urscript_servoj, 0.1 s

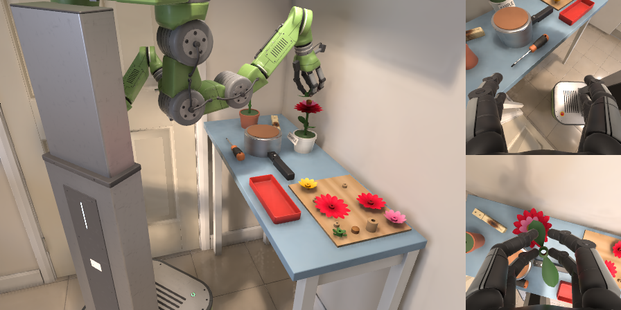R joints 24 -7 88 50 55 -143 146, 532 -405 266, 33 -16 -93, -43 -90 1, 14, tips 18 -15 147, 18 15 146, -18 15 146, -18 -16 146. L joints 2 -23 42 109 157 164 133, 365 37 150, -1 -69 -73, -100 0 2, 126, tips 18 74 147, 18 -74 147, -18 -74 147, -18 74 147. Torso joints 735. Base. Camera -639 -762 644, 76 44 -48, 51 -86 2
servoj([0.4256, -0.1150, 1.5353, 0.8799, 0.9650, -2.4923, 2.5547]) # right
rq_move(227) # right
set_thumb([0.018, -0.015, 0.147]) # right
set_index([0.018, 0.015, 0.146]) # right
set_middle([-0.018, 0.015, 0.146]) # right
set_ring([-0.018, -0.016, 0.146]) # right
servoj([0.0409, -0.4047, 0.7256, 1.8978, 2.7350, 2.8596, 2.3201]) # left
rq_move(0) # left
set_thumb([0.018, 0.074, 0.147]) # left
set_index([0.018, -0.074, 0.147]) # left
set_middle([-0.018, -0.074, 0.147]) # left
set_ring([-0.018, 0.074, 0.147]) # left
set_torso([0.735])
set_base([0.000, 0.000, 0.0000])

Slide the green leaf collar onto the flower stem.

servoj([0.3206, -0.0767, 1.5238, 0.8398, 0.9569, -2.4741, 2.5307]) # right
rq_move(226) # right
set_thumb([0.018, -0.015, 0.146]) # right
set_middle([-0.018, 0.012, 0.145]) # right
set_ring([-0.018, -0.012, 0.145]) # right
servoj([0.0413, -0.4051, 0.7258, 1.8978, 2.7354, 2.8607, 2.3197]) # left
set_base([0.000, 0.000, 0.0001])
